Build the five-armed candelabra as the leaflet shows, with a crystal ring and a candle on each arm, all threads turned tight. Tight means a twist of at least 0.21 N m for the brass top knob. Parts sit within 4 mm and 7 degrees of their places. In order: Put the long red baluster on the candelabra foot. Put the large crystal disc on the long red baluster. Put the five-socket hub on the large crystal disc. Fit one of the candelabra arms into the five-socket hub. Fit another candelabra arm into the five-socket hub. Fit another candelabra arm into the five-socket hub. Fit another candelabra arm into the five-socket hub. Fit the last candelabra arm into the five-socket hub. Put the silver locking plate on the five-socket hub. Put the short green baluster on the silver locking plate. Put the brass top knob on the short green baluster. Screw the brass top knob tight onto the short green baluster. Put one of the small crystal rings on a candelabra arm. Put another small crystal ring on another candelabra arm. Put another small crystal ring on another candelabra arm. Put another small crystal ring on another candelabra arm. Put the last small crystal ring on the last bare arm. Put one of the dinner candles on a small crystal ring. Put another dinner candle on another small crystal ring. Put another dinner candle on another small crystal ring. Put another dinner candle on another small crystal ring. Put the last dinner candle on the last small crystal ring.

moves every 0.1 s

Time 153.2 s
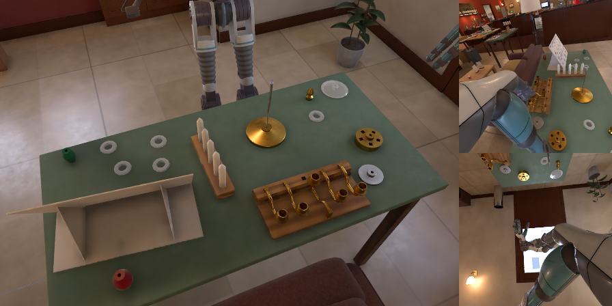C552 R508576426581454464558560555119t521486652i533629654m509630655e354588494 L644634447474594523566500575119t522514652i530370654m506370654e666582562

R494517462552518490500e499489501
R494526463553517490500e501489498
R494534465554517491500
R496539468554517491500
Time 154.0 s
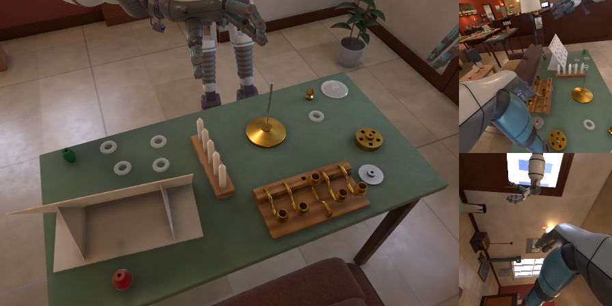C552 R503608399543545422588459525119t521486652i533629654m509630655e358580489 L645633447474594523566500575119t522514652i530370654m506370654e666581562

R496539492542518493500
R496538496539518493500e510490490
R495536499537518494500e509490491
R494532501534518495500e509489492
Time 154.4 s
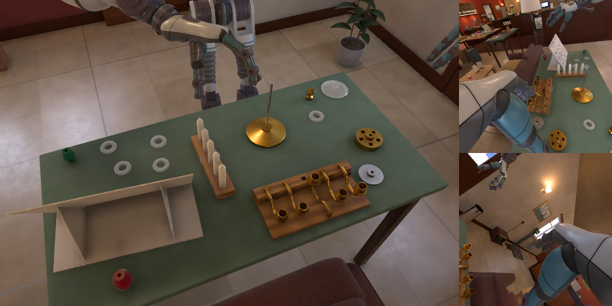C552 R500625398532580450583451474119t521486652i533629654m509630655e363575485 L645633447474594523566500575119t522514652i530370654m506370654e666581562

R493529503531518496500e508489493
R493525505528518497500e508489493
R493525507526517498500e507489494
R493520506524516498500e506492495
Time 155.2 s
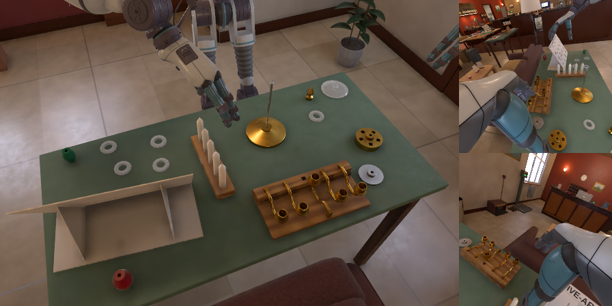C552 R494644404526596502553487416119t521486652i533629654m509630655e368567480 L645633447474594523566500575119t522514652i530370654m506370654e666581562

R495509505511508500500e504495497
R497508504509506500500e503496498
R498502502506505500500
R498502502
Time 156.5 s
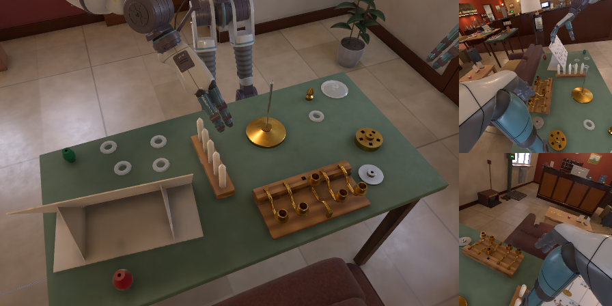C552 R492647406527596513543500410119t521486652i533629654m509630655e369566479 L644634447474594523566500575119t522514652i530370654m506370654e665581562

B501491503
B501489504
B501488504
B500486504
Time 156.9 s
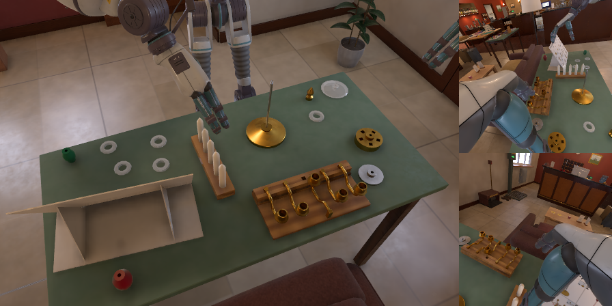C552 R489647405527596513544500410119t521486652i533629654m509630655e366566477 L641633447474594522565500576119t522514652i530370654m506370654e661581563

B501484505
B501482506
B501480507
B501478507
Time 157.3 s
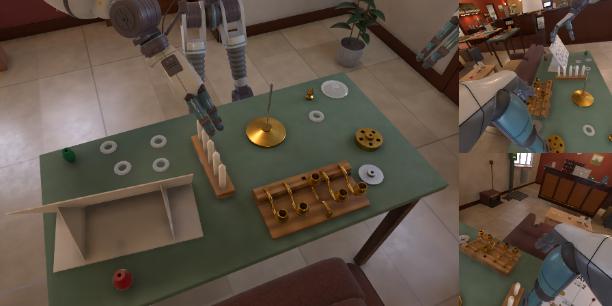C552 R485647403526596513545500411119t521486652i533629654m509630655e361566472 L637633447474594522564500577119t522514652i530370654m506370654e655581563

B501476507
B502474508
B502473509
B502472509
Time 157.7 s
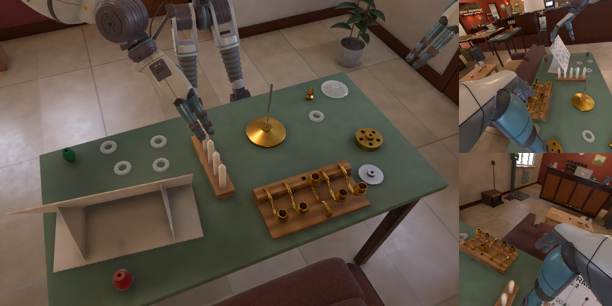C552 R479647399526596514547500412119t521486652i533629654m509630655e354566466 L630633447473594521562500578119t522514652i530370654m506370654e645581564

B501470509
B502468510
B502467511
B502466511
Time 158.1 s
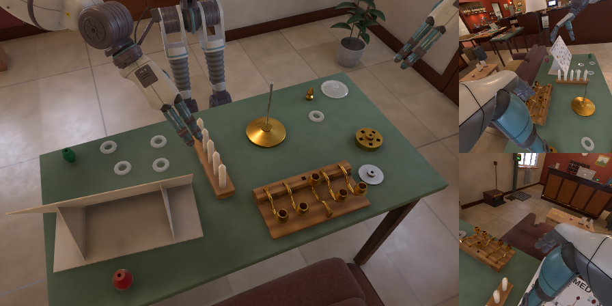C552 R472647395526596515550500413119t521486652i533629654m509630655e345566457 L621633447473594520560500580119t522514652i530370654m506370654e633581564

B502465511
B502464512
B502463512
B502462512
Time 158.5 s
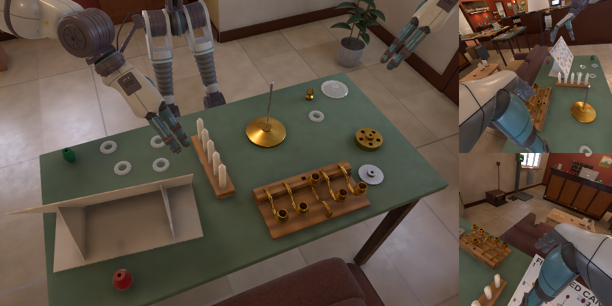C552 R465647389525596515553500415119t521486652i533629654m509630655e335566448 L612633446472594519557500582119t522514652i530370654m506370654e620581564

B503461512
B503460513
B502459513
B502459513
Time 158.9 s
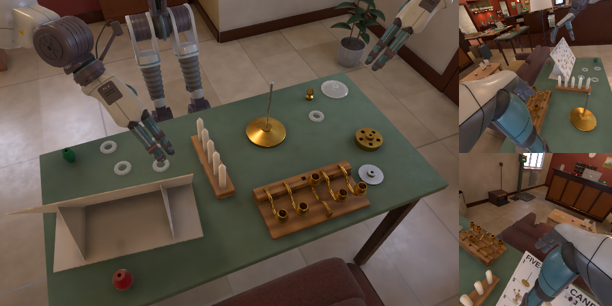C552 R456647383524596516556500417119t521486652i533629654m509630655e324566436 L601633445471594518554500584119t522514652i530370654m506370654e604581563

B503459513
B503458514
B503458514
B502458514
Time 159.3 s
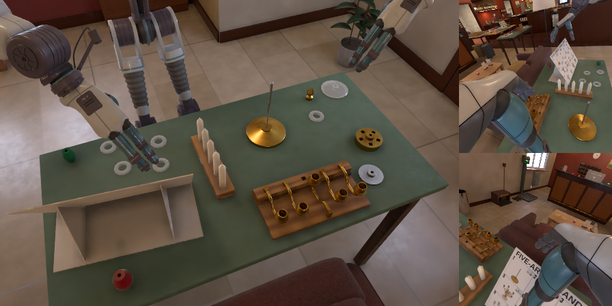C552 R448647376524596517559500419119t521486652i533629654m509630655e314566424 L590633444470594517550500586119t522514652i530370654m506370654e589581562

B502458513
B502457513
B503457514
B503458514
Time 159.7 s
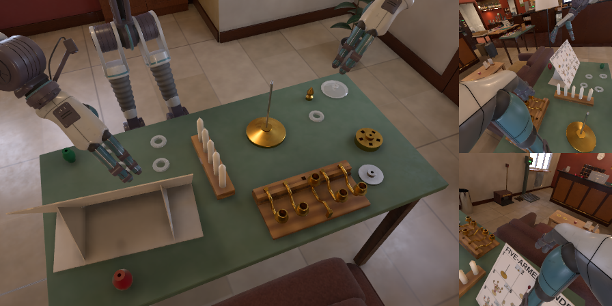C552 R439647368523596518562500422119t521486652i533629654m509630655e303566411 L578633442470594516547500588119t522514652i530370654m506370654e573581560

B503459513
B503459513
B502460513
B502460513
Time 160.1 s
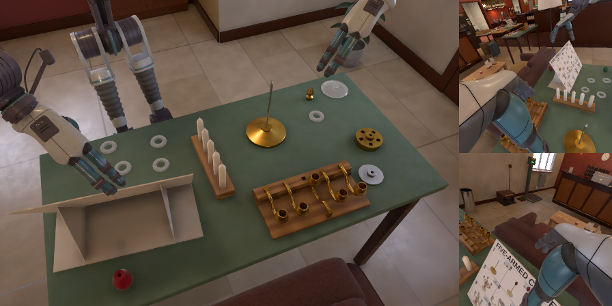C552 R431647361522596519565500424119t521486652i533629654m509630655e294566399 L568634440469594515544500590119t522514652i530370654m506370654e557581557

B502461512
B503462512
B502463512
B502464512
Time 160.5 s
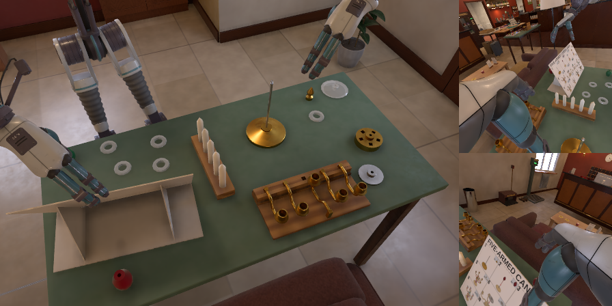C552 R424647353522596520568500427119t521486652i533629654m509630655e285566386 L557633437469594514540500591119t522514652i530370654m506370654e543581554

B502465511
B502466511
B502467511
B502468510
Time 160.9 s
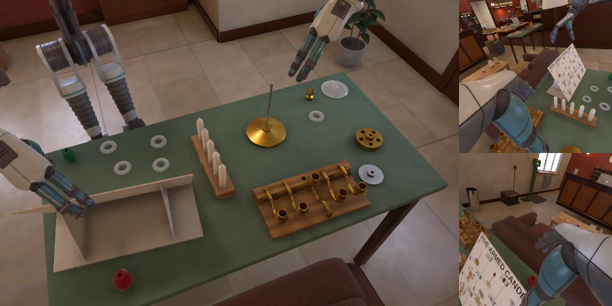C552 R418647347521596521570500429119t521486652i533629654m509630655e278566375 L548633435468594513537500593119t522514652i530370654m506370654e530581552

B502470509
B502472509
B501474509
B501475508
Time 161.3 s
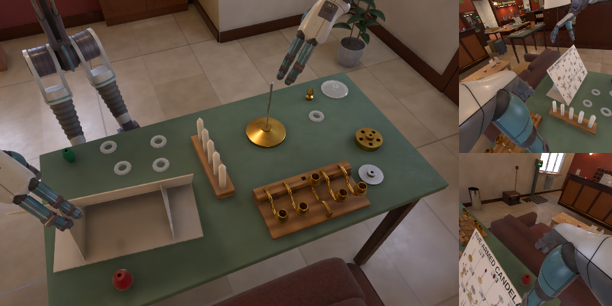C552 R413648341521596521572500431119t521486652i533629654m509630655e273566365 L541633433468594512535500594119t522514652i530370654m506370654e520581549

B501476507
B501478507
B501480507
B501482506
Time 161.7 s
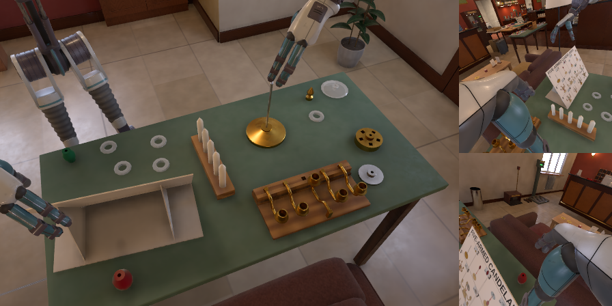C552 R409647336520596522574500432119t521486652i533629654m509630655e268566358 L535633431468594511533500594119t522514652i530370654m506370654e511581546

B501484505
B501486504
B501488504
B501490503
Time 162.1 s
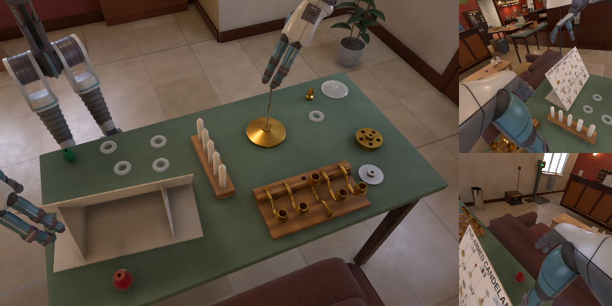C552 R406647333520596522575500433119t521486652i533629654m509630655e266566353 L531633429468594511532500595119t522514652i530370654m506370654e506581544

B500492503
B500494502
B500496501
hold
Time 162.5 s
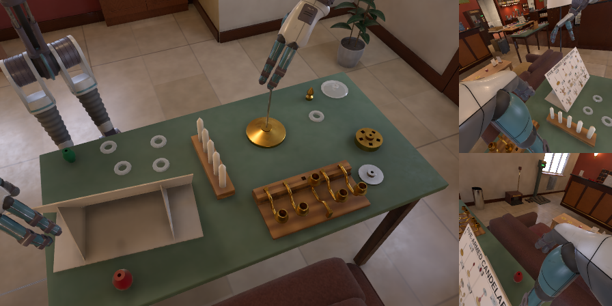C552 R405647332520596522575500434119t521486652i533629654m509630655e264566351 L530633429468594511531500595119t522514652i530370654m506370654e504581544

hold
hold
R507507498502499499500t500502501i501495501m500498500
R513516496503497497500t500505501i501491501m500494500
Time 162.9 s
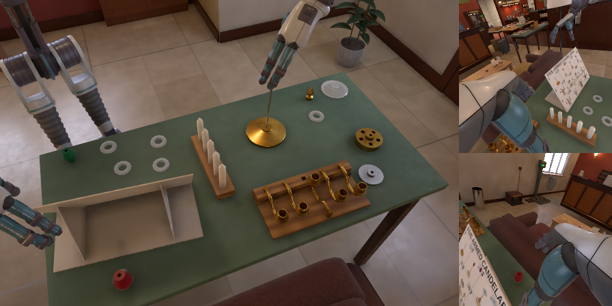C552 R406648332520595523575500434119t521487652i533628654m509630654e265566351 L530633429467594511531500595119t522514652i530370654m506370654e504581544

R520527493505496496500t500509501i500490500m500491500
R524533492506495495500t500511501i500490500m500490500
R526540491507495494500t500511501i500490500m500490500e528523490
R526546491506496494500i500490500m500489500
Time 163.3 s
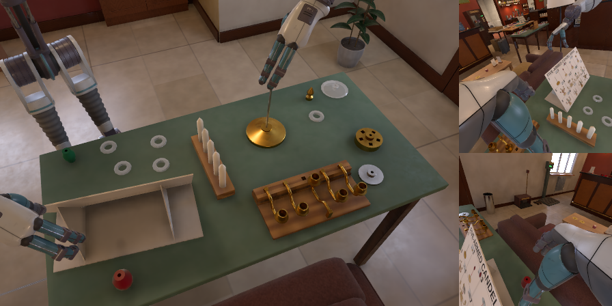C552 R416661329524592533580501440097t522499655i534614655m509618654e275574347 L530633429468594511531500595119t522514652i530370654m506370654e504581544

R523550492506496495500i500490500m500489500
R520551493505496495500t500502498i500495500m500489500
R517553494504497496500t500505499i500495500m500490500e521549499
R515555495504498496500t500508500i500495500m500495500e521550502
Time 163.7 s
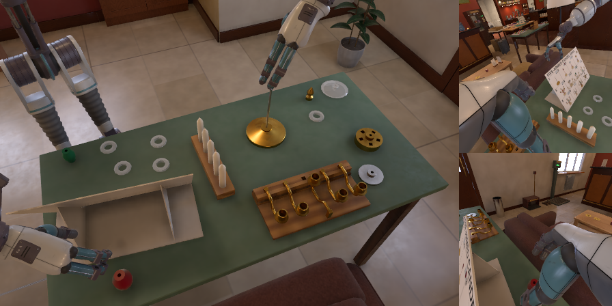C552 R425682327526587541584501445079t522505653i534604655m509604654e286593345 L530633429468594511531500595119t522514652i530370654m506370654e504581544

R514554495504498496500t500510500m500497500e520552505
R513554496504498497500t500503500i500498500m500498500
R512548497503498497500t500512500i500493500m500492499
R510539497502499497500t499500500i500499500m500499500
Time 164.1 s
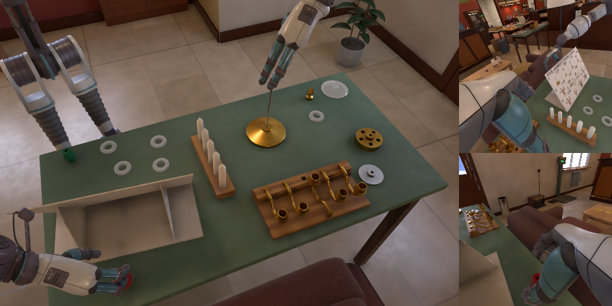C552 R431703326528583548586501448065t522514654i534599655m509599654e295614348 L530634429468594511531500595119t522514652i530370654m506370654e504581544

R507528498501499498500t500502500i500501500
R505520499501499499500
R503510500
Ri500501500m500501500
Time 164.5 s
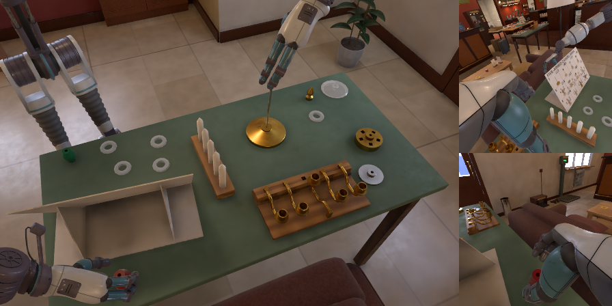C552 R433712325528582550587501450064t521515654i534600655m509600654e299624351 L530633429468594511531500595119t522514652i530370654m506370654e504581544

R500500499
hold
R499502500
R499508498e502503501
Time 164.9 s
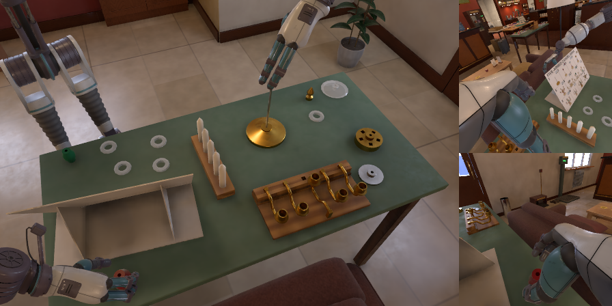C552 R433713325529582549586500450064t521515654i534600655m509600654e299624351 L530633429467594511531500595119t522514652i530370654m506370654e504581544

R498515495500501499500e504509503
R498521496
R499523498
R500521500
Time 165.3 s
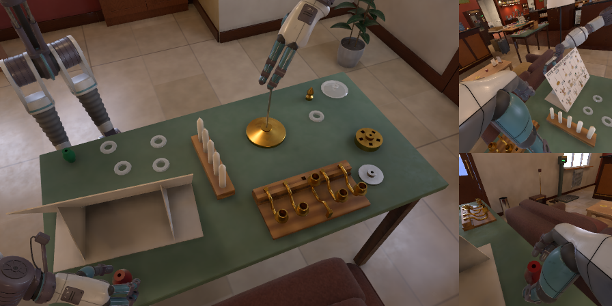C552 R433721323530582549586500449064t522515654i534600655m509600654e301630353 L530633429468594511531500595119t522514652i530370654m506370654e504581544

R500517500
R500508500
R500503501
hold
hold
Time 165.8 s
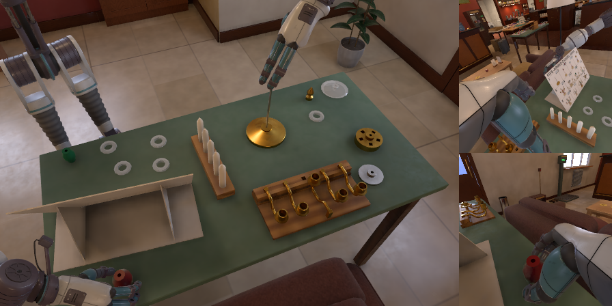C552 R433724323530582549586499449064t522515654i534600655m509600654e302633354 L530633429467594511531500595119t522514652i530370654m506370654e504581544

Rt500501500i500498500m500498500
Rt500505500i500495500m500495500
Ri500495500
Rt500505500i500495500m500495500
Rt500504500i500495500m500495500
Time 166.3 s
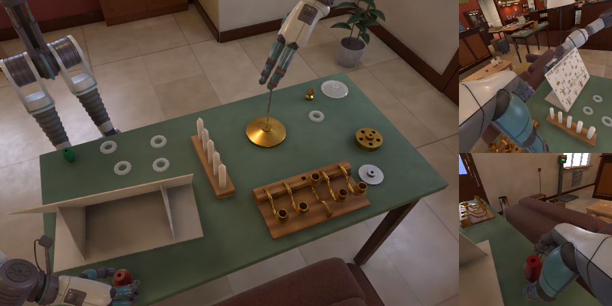C552 R433724323530582549586499449054t522520654i534595655m509595654e302633354 L530633429467594511531500595119t522514652i530370654m506370654e504581544

Rt500504500i500495500m500495500
Rt500504500i500495500m500495500
Rt500499500i500495500m500495500
Rt500499500i500495500m500495500
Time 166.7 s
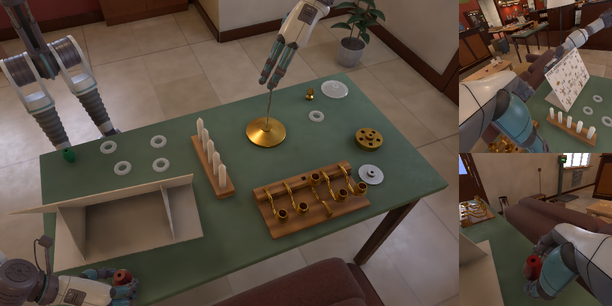C552 R433724323530582549586499449046t522522654i534588655m509588655e302633354 L530633429467594511531500595119t522514652i530370654m506370654e504581544

Rt500502500i500499500m501500500
Rt500512498i500497499m500498499
Rt501521496i499493498m500494497
R500498500t502526494i499489497m499490496
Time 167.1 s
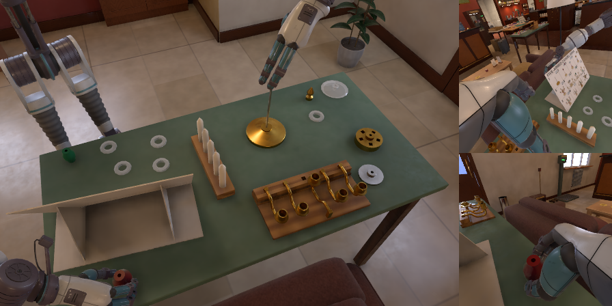C552 R432724323530582549586499449042t521525653i534588654m509588654e302633354 L530633429467594511531500595119t522514652i530370654m506370654e504581544

R500490500t502524495m499489497
R501479500i499488498m499488497
R501466502e491474490
R501457504t503524495e489467488
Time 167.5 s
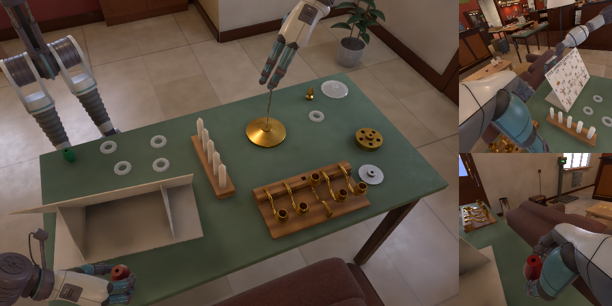C552 R433715324530582549586499449042t521525653i534587655m508587654e300627352 L530633429467594511531500595119t522514652i530370654m506370654e504581544

R501449506e487462487
R501447508
R502444509
R502443508e489461492
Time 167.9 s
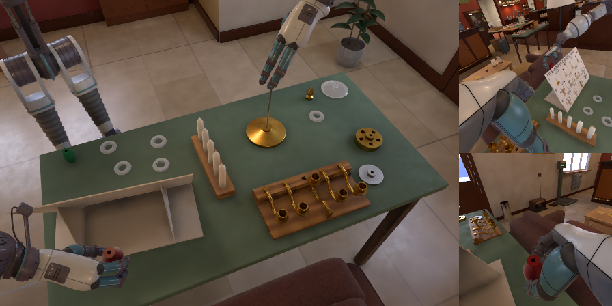C552 R433692327530582549586499448042t521525653i534587655m508587654e294612347 L530633429467594511531500595119t522514652i530370654m506370654e504581544

R502443509e491461493
R502443509e491463495
R502444509e492466496
R502444508e492467497
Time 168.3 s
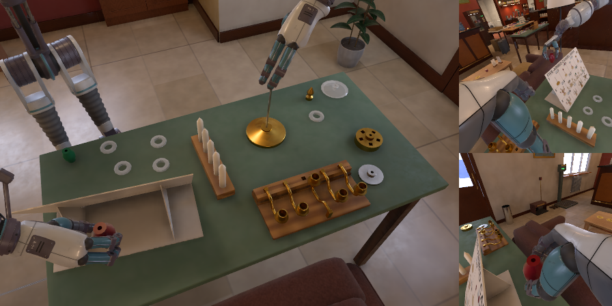C552 R434669331530582549586499448042t521525653i534587655m508587654e290595345 L530633429467594511531500595119t522514652i530370654m506370654e504581544

R502444509e493469499
R501446509e493471500
R501450507e495474500
R501462507e497480500
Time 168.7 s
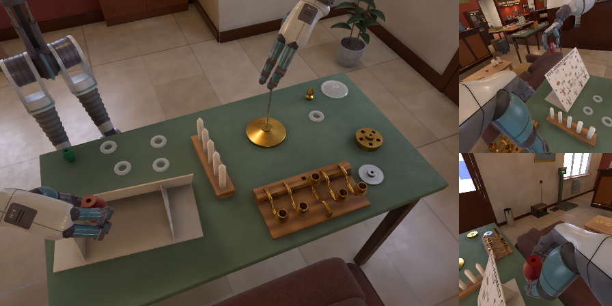C552 R434649334530582549586500448042t521525653i534587655m508587654e287583345 L530634429467594511531500595119t522514652i530370654m506370654e504581544

R501471505e498486500
R502477502e499490501
R500489501e500496500
Ri498488497e500499500
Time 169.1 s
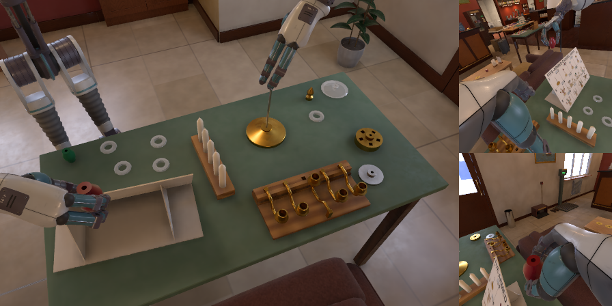C552 R435641335530582549586500449042t521525653i534587655m508587654e286578345 L530633429467594511531500595119t522514652i530370654m506370654e504581544

hold
hold
hold
hold
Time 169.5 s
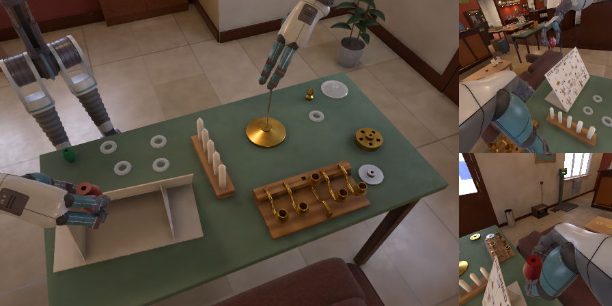C552 R435641335530582549586500449042t521525653i533587655m508587654e286578345 L530634429467594511531500595119t522514652i530370654m506370654e504581544

hold
R500500500
hold
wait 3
B500501500
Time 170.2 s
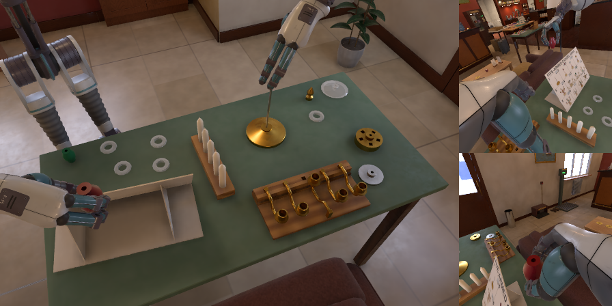C552 R435641335530582549586500449042t521525653i533587655m508587654e286579345 L530633429467594511531500595119t522514652i530370654m506370654e504581544

B500503499
R500499501 B500506498
B500508497
B500511497
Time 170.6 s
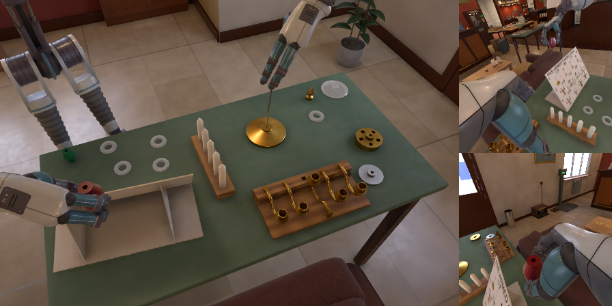C552 R435641336530582549586500448042t521525653i533587655m508587654e287579346 L531633429468594511532500595119t522514652i530370654m506370654e506581544

B499513496
B499516495
B500518494
B500520494
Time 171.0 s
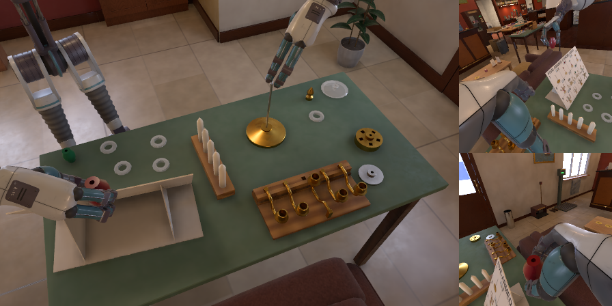C552 R438641339531582549585500447042t521525653i533587655m508587654e289579351 L535633431468594511533500594119t522514652i530370654m506370654e511581546

B500522494
B499524493
B499526492
B499528491
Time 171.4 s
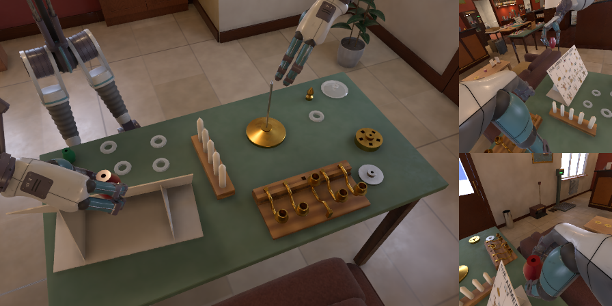C552 R443642343532582548584500445042t521525653i533587655m508587654e294579358 L541634433468594512535500594119t522514652i530370654m506370654e520581548

B500530491
B500531490
B499533490
B499535489
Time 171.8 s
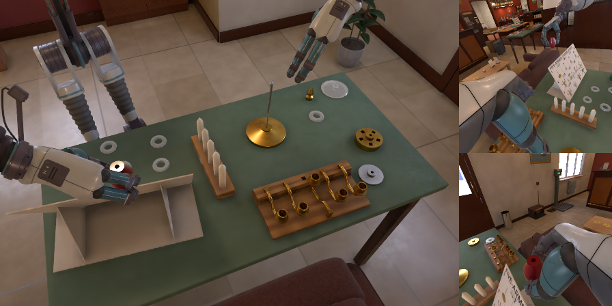C552 R448641348533582547582500443042t521525653i533587655m508587654e300579368 L550634435468594513537500593119t522514652i530370654m506370654e531581551

B499536489
B500537488
B500538488
B499539488
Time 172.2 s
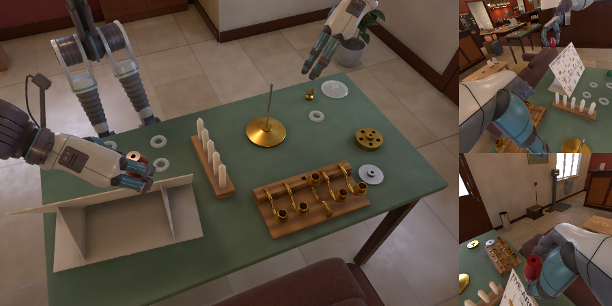C552 R455641355535582546580500440042t521525653i533587655m508587654e308578379 L559633438469594514541500591119t522514652i530370654m506370654e545581554

B499540488
B499541488
B500541487
B499541487
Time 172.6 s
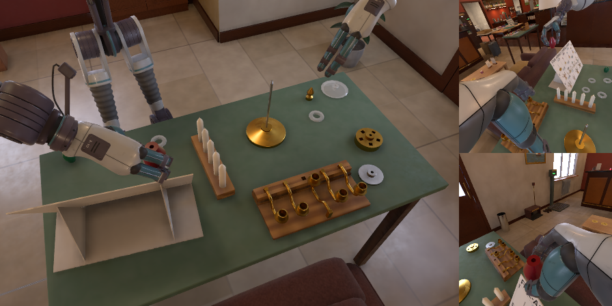C552 R464641361536582545578500437042t521525653i533587655m508587654e317578391 L570633440469594515544500590119t522514652i530370654m506370654e560581558

B499542487
B499542487
B500542487
B500542487
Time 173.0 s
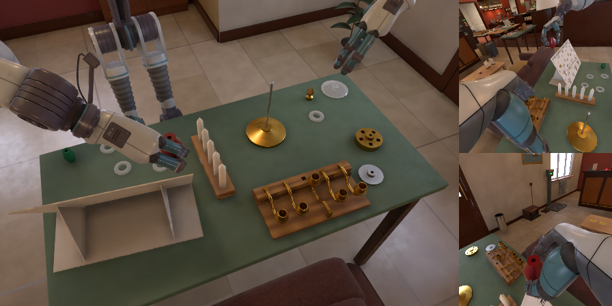C552 R472641367538582543575500434042t521525653i533587655m508587654e327579402 L582633442470594516547500588119t522514652i530370654m506370654e576581560

B499541487
B499541487
B499540488
B500539488
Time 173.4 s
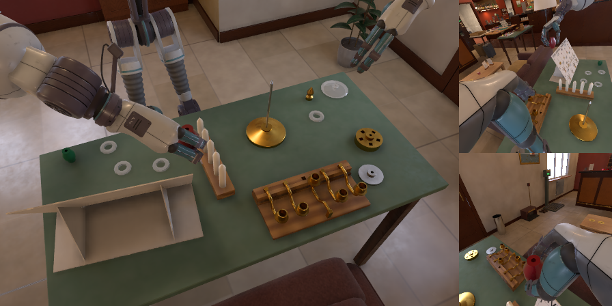C552 R480641373539582542573500432042t521525653i533587655m508587654e337579414 L593633444470594517551500586119t522514652i530370654m506370654e592581562

B500538488
B499538488
B499537489
B499535489
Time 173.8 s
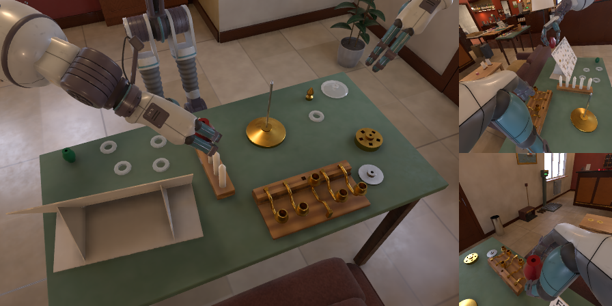C552 R489642378541582540571500429042t521525653i533587655m508587654e346579424 L604634445471594518553500585119t522514652i530370654m506370654e606581563

B500534490
B499532490
B499530491
B499528491
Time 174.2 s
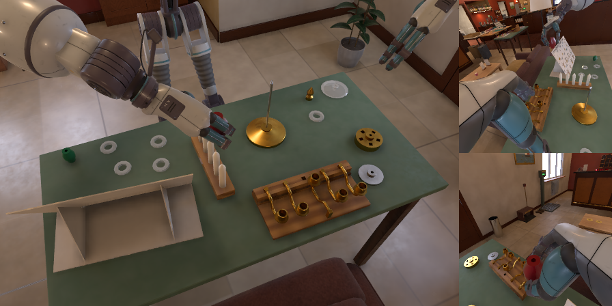C552 R496641382542582539568500427042t521525653i533587655m508587654e355579432 L613634446472594519556500583119t522514652i530370654m506370654e619581563

B500527492
B500525492
B500523493
B499521494
